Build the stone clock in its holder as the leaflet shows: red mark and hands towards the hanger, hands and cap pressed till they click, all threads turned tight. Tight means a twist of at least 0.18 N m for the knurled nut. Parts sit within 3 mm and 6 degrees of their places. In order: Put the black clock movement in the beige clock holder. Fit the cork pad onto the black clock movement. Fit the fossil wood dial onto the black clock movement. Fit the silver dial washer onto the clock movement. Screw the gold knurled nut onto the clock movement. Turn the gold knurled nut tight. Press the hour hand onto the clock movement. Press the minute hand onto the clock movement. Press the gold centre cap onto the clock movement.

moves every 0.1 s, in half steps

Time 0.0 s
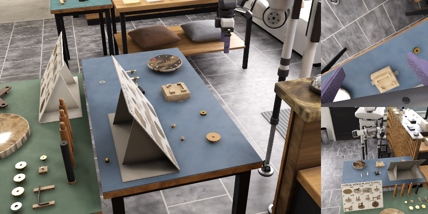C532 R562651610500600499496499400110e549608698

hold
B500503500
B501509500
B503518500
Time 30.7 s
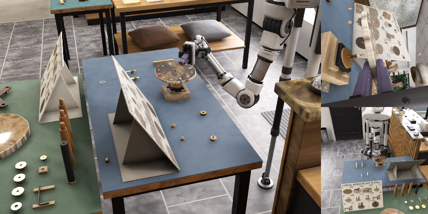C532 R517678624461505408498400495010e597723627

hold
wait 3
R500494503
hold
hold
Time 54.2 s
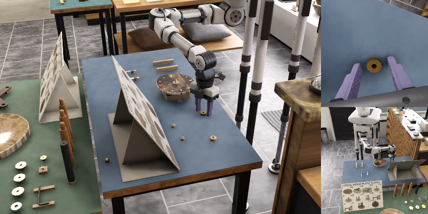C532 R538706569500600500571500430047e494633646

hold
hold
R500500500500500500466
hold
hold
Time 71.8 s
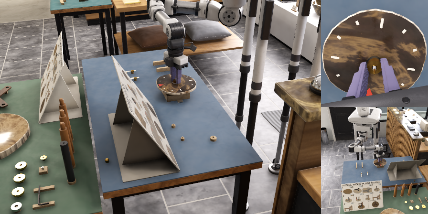C532 R511691610500600500561500421023e490631698

R500500500502628501500
R500500500499628502500
R500500500500628503500
R500500500502630501500
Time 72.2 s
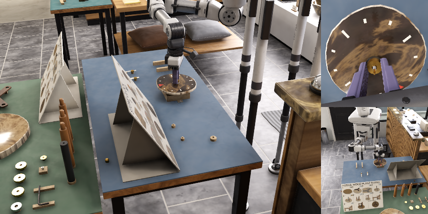C532 R511691610500600500467500405023e491628698

R500500500502630501500
R500500500500628500500e502490501
R500500500502628501500
R500500500502628501500
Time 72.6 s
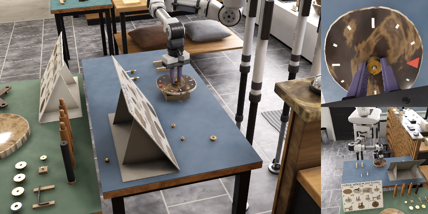C532 R511691610500600500406500466023e491626698

R500500500502628501500
R500500500500628500500
R500500500500630500500e502488497
R500500500502630501500
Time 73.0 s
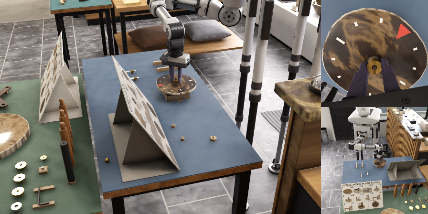C532 R511691610500600500409500541023e491622698

R500500500502628501500
R500500500502628501500
R500500500502628501500
R500500500502628501500e504480495
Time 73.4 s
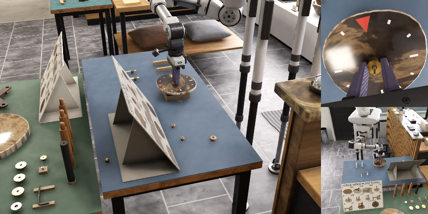C532 R511691610500600500485500599023e492618697

R500500500502628501500
R499500502502630501500
R499500502502630501500
R500500500502620501514e505478494
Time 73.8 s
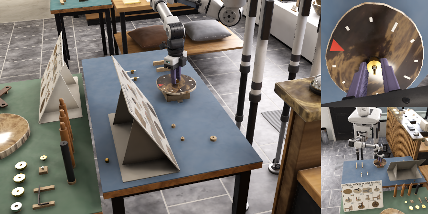C532 R511691610500600499567501574023e493613697

R500500500503576500500
R500500500503522500500
R500500500502454501500
R500500500500404500500
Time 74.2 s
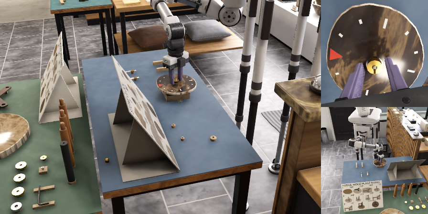C532 R511691610500600500568500573037e493612696

R500500500501378498500
R499500502501374498500
R500500500498372499500
R500500500498372499500
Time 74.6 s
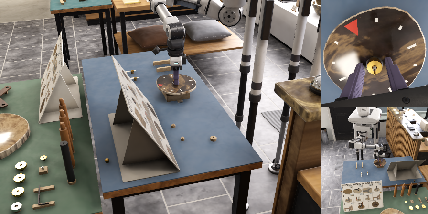C532 R511691610500600500488500599037e492617697

R500500500498372499500
R500500500500372500500
R500500500500372500500
R500500500500372500500e495528503
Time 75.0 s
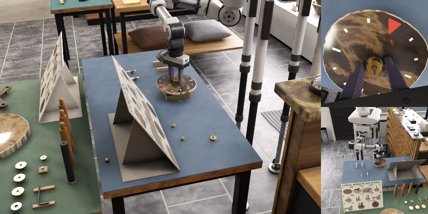C532 R511691610500600500416500554037e492620697

R500500500498372499500
R500502500498372499500
R500500500500372500500
R500500500500372500500
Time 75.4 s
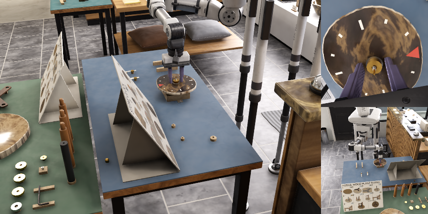C532 R511691610500600500405500469037e491625698

R500500500500372500500
R500500500501372498500
R500500500501372498500
R500500500500372497500
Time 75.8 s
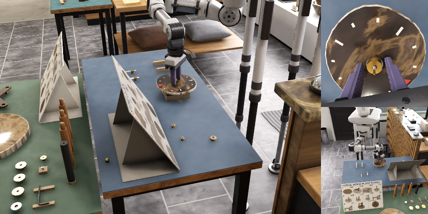C532 R511691610500600501453501411037e491627697

R500500500498372499500
R500500500498372499500
R501500498500372500500
R500500500500372500500
